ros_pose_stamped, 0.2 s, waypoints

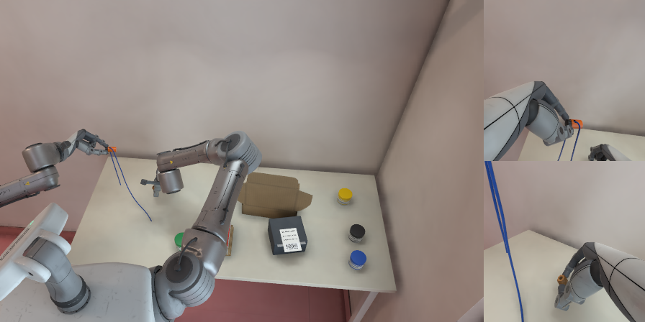R 676 -117 829, 8 37 -93, 99 -15 3, 5, tips 17 35 122, 19 65 124, 7 47 72, -11 45 64. L 699 30 1057, 10 -74 -66, -99 -4 -10, 5, tips 16 -34 134, 17 -63 136, 7 -48 72, -11 -45 64. Base. Camera -338 -274 2061, 67 -12 -74, -16 -99 2
right_pose: {position: {x: 0.6764, y: -0.1172, z: 0.8287}, orientation: {x: -0.741, y: -0.643, z: -0.154, w: 0.116}}
right_gripper: {position: 0.0051}
right_thumb: {thumb_x: 0.0171, thumb_y: 0.0348, thumb_z: 0.1223}
right_index: {index_x: 0.0187, index_y: 0.0654, index_z: 0.1237}
right_middle: {middle_x: 0.0068, middle_y: 0.0469, middle_z: 0.0717}
right_ring: {ring_x: -0.0107, ring_y: 0.0445, ring_z: 0.0641}
left_pose: {position: {x: 0.6990, y: 0.0305, z: 1.0566}, orientation: {x: 0.644, y: -0.644, z: 0.327, w: 0.251}}
left_gripper: {position: 0.0048}
left_thumb: {thumb_x: 0.0159, thumb_y: -0.0344, thumb_z: 0.1341}
left_index: {index_x: 0.0172, index_y: -0.0629, index_z: 0.1360}
left_middle: {middle_x: 0.0072, middle_y: -0.0477, middle_z: 0.0721}
left_ring: {ring_x: -0.0110, ring_y: -0.0453, ring_z: 0.0638}
base: {forward: 0.0000, left: 0.0000, turn_left: 0.000}

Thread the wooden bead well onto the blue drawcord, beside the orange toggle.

right_pose: {position: {x: 0.6943, y: -0.0898, z: 0.8294}, orientation: {x: -0.679, y: -0.678, z: -0.211, w: 0.187}}
right_gripper: {position: 0.0000}
right_thumb: {thumb_x: 0.0170, thumb_y: 0.0394, thumb_z: 0.1211}
right_index: {index_x: 0.0195, index_y: 0.0608, index_z: 0.1219}
right_middle: {middle_x: 0.0068, middle_y: 0.0469, middle_z: 0.0716}
right_ring: {ring_x: -0.0107, ring_y: 0.0446, ring_z: 0.0640}
left_pose: {position: {x: 0.6990, y: 0.0305, z: 1.0563}, orientation: {x: 0.644, y: -0.644, z: 0.327, w: 0.251}}
left_gripper: {position: 0.0000}
left_thumb: {thumb_x: 0.0149, thumb_y: -0.0414, thumb_z: 0.1323}
left_index: {index_x: 0.0180, index_y: -0.0562, index_z: 0.1336}
left_middle: {middle_x: 0.0072, middle_y: -0.0477, middle_z: 0.0719}
left_ring: {ring_x: -0.0110, ring_y: -0.0454, ring_z: 0.0638}
base: {forward: 0.0000, left: 0.0001, turn_left: 0.000}
